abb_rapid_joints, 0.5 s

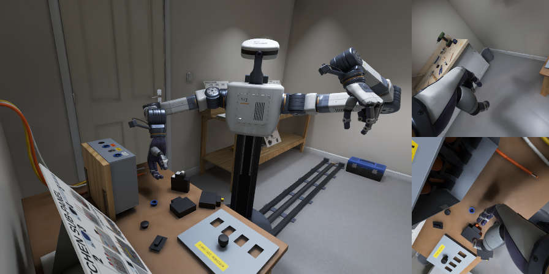R joints 55 65 -52 105 77 -74 156, 585 -296 118, 56 67 -49, -15 -50 -85, 40, tips 15 19 124, 24 74 125, 7 74 125, -10 40 66, -22 39 59. L joints 113 64 -81 114 74 -105 73, 499 330 339, 0 0 -100, -87 -50 0, 26, tips 15 -19 125, 15 -75 125, 6 -43 74, -10 -40 66, -22 -39 59. Torso joints 637. Base. Camera 1222 20 497, -92 -22 -32, -25 97 4
T_ROB_R: MoveAbsJ [54.6,65.0,-51.7,104.7,77.3,-73.7,155.9], vmax, fine, tool0;
T_ROB_R: g_MoveTo 40.4;
T_ROB_R: Set_thumb [14.8,19.0,124.2];
T_ROB_R: Set_index [23.5,74.5,125.3];
T_ROB_R: Set_middle [6.5,74.2,124.9];
T_ROB_R: Set_ring [-10.1,40.1,65.9];
T_ROB_R: Set_little [-21.7,38.7,59.4];
T_ROB_L: MoveAbsJ [113.0,64.1,-80.7,114.5,74.4,-105.3,73.0], vmax, fine, tool0;
T_ROB_L: g_MoveTo 25.5;
T_ROB_L: Set_thumb [14.8,-18.6,124.6];
T_ROB_L: Set_index [15.2,-74.8,125.2];
T_ROB_L: Set_middle [6.1,-43.5,74.1];
T_ROB_L: Set_ring [-10.3,-39.6,65.8];
T_ROB_L: Set_little [-21.9,-39.3,59.1];
Set_torso [636.9];
Set_base [0.0,0.0,0.0];

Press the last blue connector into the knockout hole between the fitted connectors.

T_ROB_R: MoveAbsJ [68.8,47.1,-63.6,89.7,65.3,-103.3,150.3], vmax, fine, tool0;
T_ROB_R: g_MoveTo 42.0;
T_ROB_R: Set_thumb [14.3,18.0,124.4];
T_ROB_R: Set_index [23.4,75.6,125.5];
T_ROB_R: Set_middle [6.5,75.1,125.1];
T_ROB_R: Set_ring [-10.6,40.2,65.8];
T_ROB_R: Set_little [-21.3,38.8,58.6];
T_ROB_L: g_MoveTo 25.8;
T_ROB_L: Set_thumb [15.0,-18.4,124.6];
T_ROB_L: Set_index [15.2,-74.6,125.2];
T_ROB_L: Set_middle [5.8,-43.8,73.7];
T_ROB_L: Set_ring [-10.3,-39.7,65.9];
T_ROB_L: Set_little [-21.6,-39.2,59.1];
